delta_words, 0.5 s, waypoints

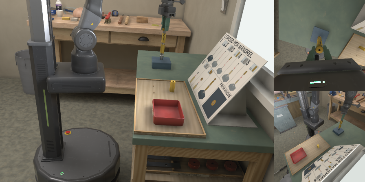R 175 281 1384, 0 100 0, 40 0 -92, 26. Camera 1346, 3 44 90, 100 -6 0

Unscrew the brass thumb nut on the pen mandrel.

R left 1 ccw 61 close 26
